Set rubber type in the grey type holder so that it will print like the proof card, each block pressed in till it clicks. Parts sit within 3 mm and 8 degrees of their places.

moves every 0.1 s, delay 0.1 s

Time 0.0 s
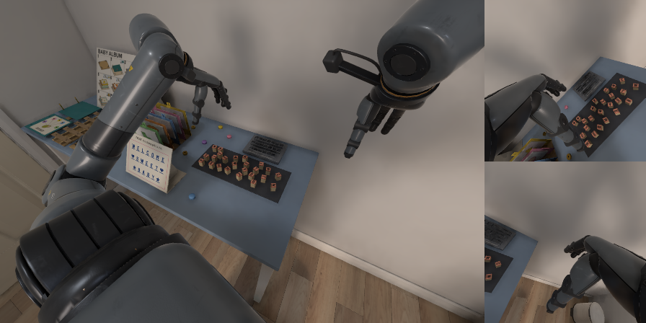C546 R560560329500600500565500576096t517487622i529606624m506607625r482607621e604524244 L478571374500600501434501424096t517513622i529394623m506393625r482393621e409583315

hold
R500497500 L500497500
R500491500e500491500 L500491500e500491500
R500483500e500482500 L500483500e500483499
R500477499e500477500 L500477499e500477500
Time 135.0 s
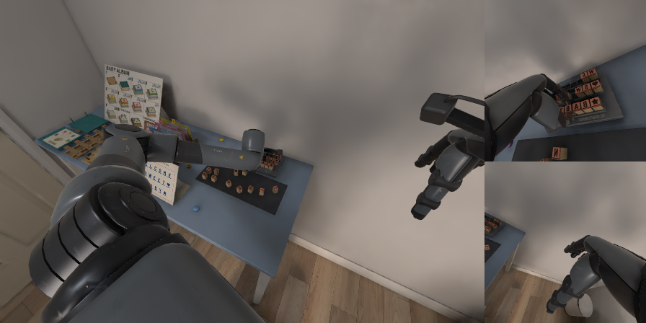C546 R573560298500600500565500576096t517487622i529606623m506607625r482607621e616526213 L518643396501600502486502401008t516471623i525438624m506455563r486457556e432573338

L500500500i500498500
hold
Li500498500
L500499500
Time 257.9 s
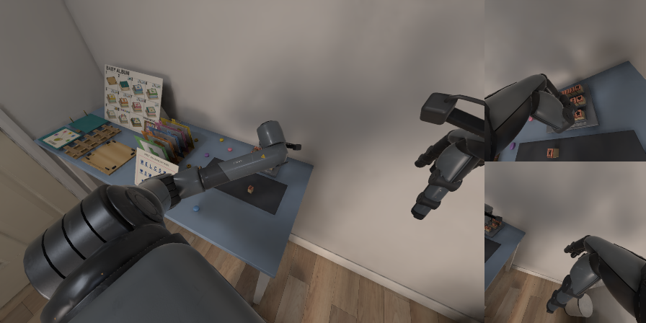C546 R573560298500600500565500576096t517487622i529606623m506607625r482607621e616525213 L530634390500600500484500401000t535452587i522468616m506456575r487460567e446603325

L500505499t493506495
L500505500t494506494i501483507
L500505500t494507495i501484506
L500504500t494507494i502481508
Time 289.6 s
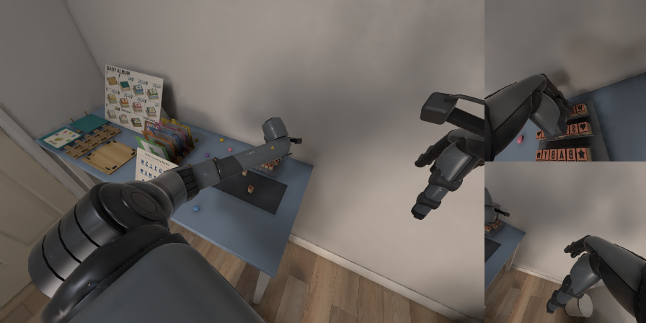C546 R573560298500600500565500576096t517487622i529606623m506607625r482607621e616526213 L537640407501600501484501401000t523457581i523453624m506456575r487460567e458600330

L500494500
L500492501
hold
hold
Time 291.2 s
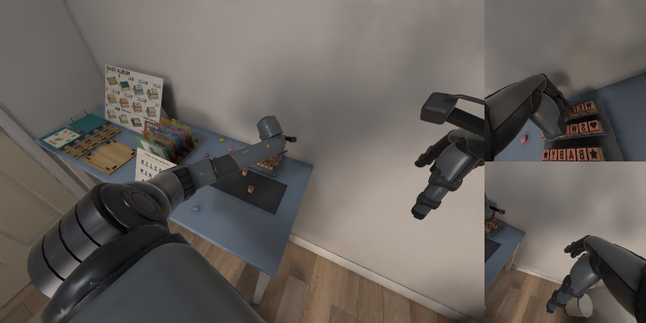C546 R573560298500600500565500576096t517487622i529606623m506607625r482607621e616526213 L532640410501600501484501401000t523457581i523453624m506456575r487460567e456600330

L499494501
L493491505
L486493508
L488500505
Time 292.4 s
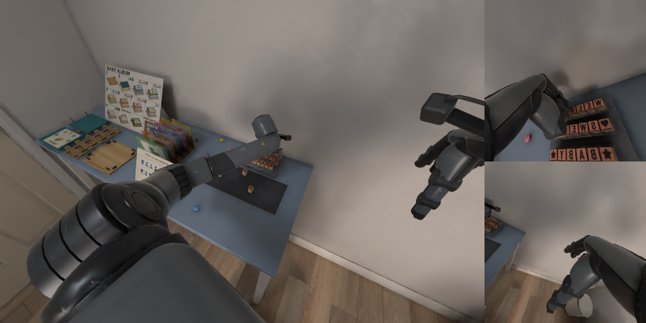C546 R573560298500600500565500576096t517487622i529606623m506607625r482607621e616526213 L528640412501600501484501401000t523457581i523453624m506456575r487460567e453599331

L499494501
L492491505
L486492508
L489499505
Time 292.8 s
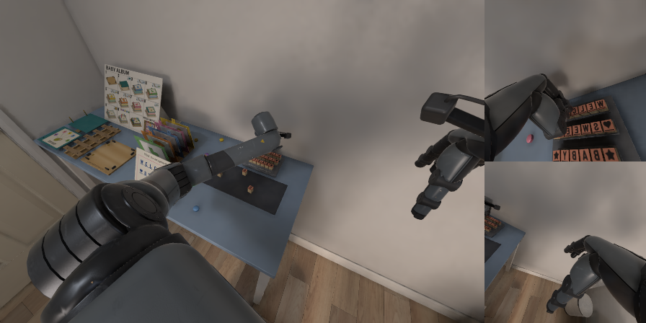C546 R573560298500600500565501576096t517487622i529606623m506607625r482607621e616525212 L525638412500600500484500401000t523456581i524453624m506456575r487460567e451598330

L496505502
L499509500
L500510499
L500509498
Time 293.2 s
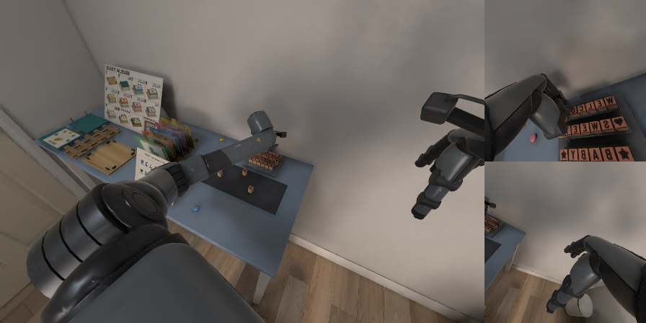C546 R573560298500600500565500576096t517487622i529606623m506607625r482607621e616525213 L524640414500600500484500401000t523456581i523453624m506456575r487460567e451598330

L499511497
L499513497
L499512498
L500503499
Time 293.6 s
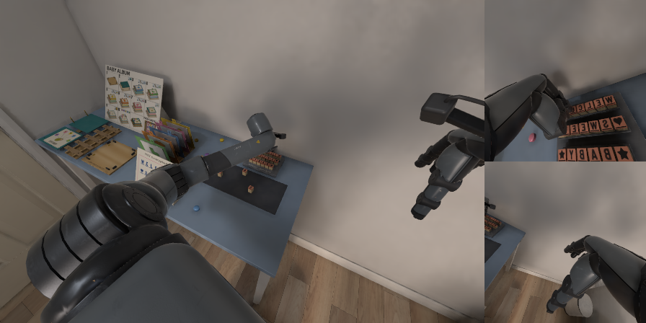C546 R573560298500600500565500576096t517487622i529606623m506607625r482607621e616526213 L524640414501600501484501401000t523457581i523453624m506456575r487460567e451599330

L499494501
L493491505
L487492508
L489499505
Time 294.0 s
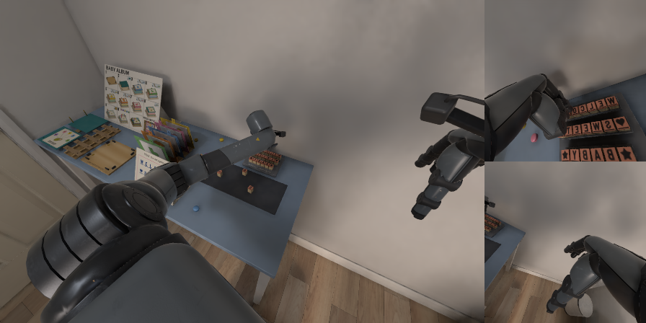C546 R573560298500600500565500576096t517487622i529606623m506607625r482607621e616525212 L522638415500600500484500401000t523456581i524453624m506456575r487460567e449597330

L495504502
L499509500
L500511499
L500509498
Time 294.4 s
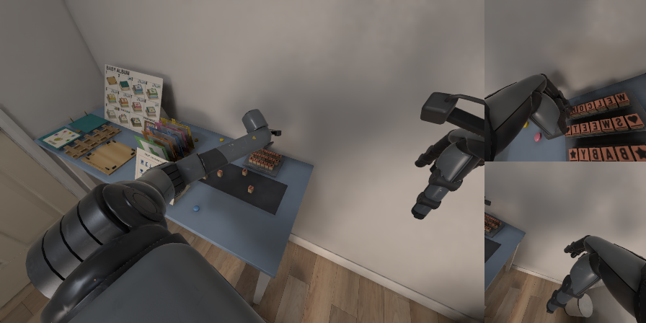C546 R573560298500600500565500576096t517487622i529606623m506607625r482607621e616525213 L520640416500600500484500401000t523456581i523453624m506456575r487460567e449598330

L499511497e498500499
L499513498
hold
L500503499
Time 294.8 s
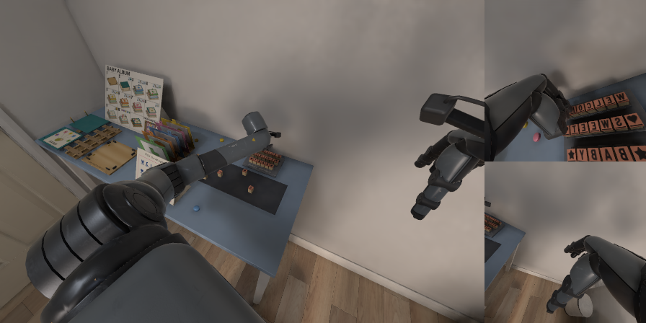C546 R573560298500600500565500576096t517487622i529606623m506607625r482607621e616526213 L520641417501600501484501401000t523457581i523453624m506456575r487460567e449598331

L499494500
L492491505
L486492508
L488499505
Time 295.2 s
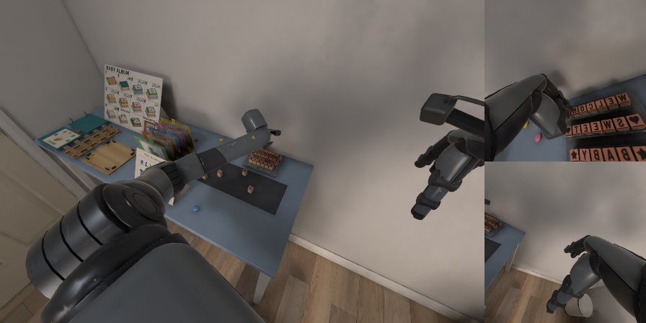C546 R573560298500600500565501576096t517487622i529606623m506607625r482607621e616525212 L517638417500600500484500401000t523456581i524453624m506456575r487460567e446596330

L496505502
L500509500
L500510499
L499509498
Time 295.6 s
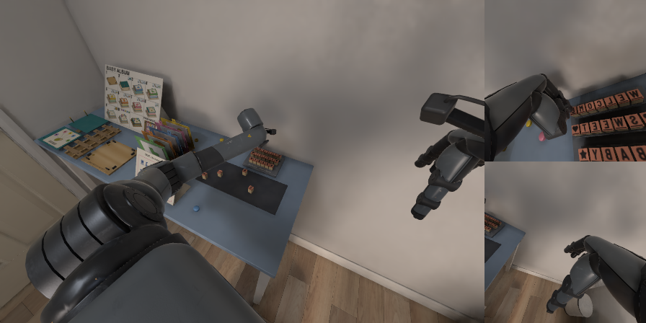C546 R573560298500600500565500576096t517487622i529606623m506607625r482607621e616525213 L515640418500600500484500401000t523456581i523453624m506456575r487460567e446597330

L499511497
L499513498
L499512499
L499503500
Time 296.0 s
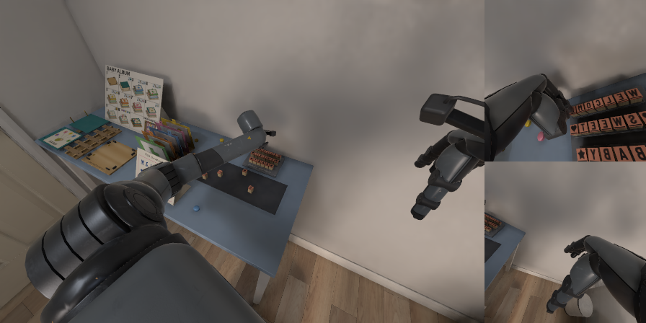C546 R573560298500600500565500576096t517487622i529606623m506607625r482607621e616526213 L516641419501600501484501401000t523457581i523453624m506456575r487460567e447597331

L500494500
L500492501
hold
hold
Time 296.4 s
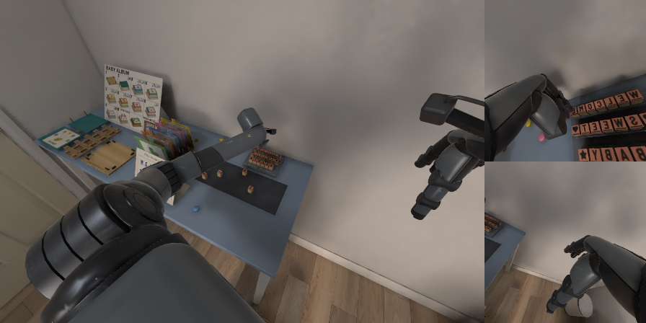C546 R573560298500600500565500576096t517487622i529606623m506607625r482607621e616525212 L515639418500600500484500401000t523456581i523453624m506456575r487460567e446596330

hold
L493494489502501499500
L484488478504501498500
L476488469506502497500
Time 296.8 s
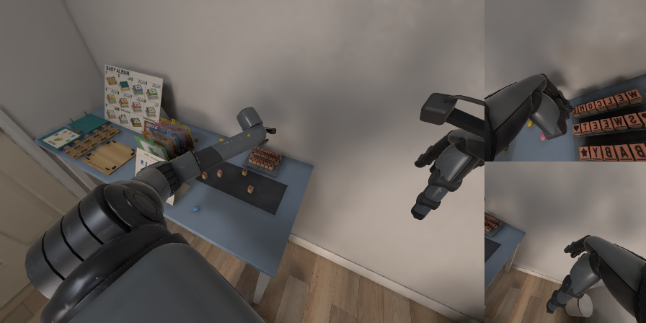C546 R573560298500600500565501576096t517487622i529606623m506607625r482607621e616526212 L513637415501600502483502401000t523456581i523453624m506456575r487460567e439597327

L473490464507502497500e453501472
L471492461507502497500
L471494460507503496500
L473496463507503496500
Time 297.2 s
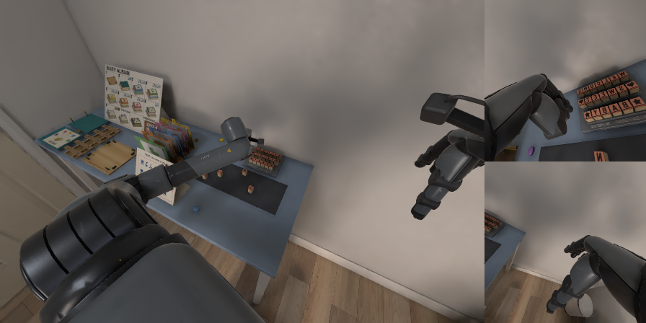C546 R573560298500600500565500576096t517487622i529606623m506607625r482607621e616526213 L502632400506599513480514403000t523456581i523453624m506456575r487460567e420598313

L476496468506502497500
L482497477504501498500
L489499486502501499500
L495500493
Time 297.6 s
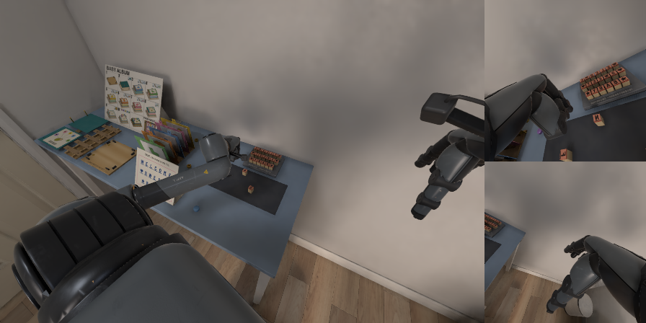C546 R573560298500600500565500576096t517487622i529606623m506607625r482607621e616526213 L493631388510597521478522405000t523456581i523453624m506456575r487460567e409597300

hold
hold
hold
hold
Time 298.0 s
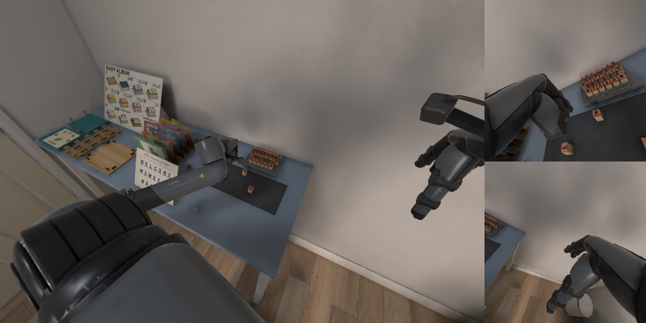C546 R573560298500600500565500576096t517487622i529606623m506607625r482607621e616526213 L492631387511597521478522405000t523456581i523453624m506456575r487460567e409597300

Lt500499502i500497501m500500501
Lt499501516i502483504m500499511r500501504
Lt496518537i503466505m500485534r500498524
Lt494547539i505450499m500463545r499472549
Lt495551524i504461497m500443535r496445548
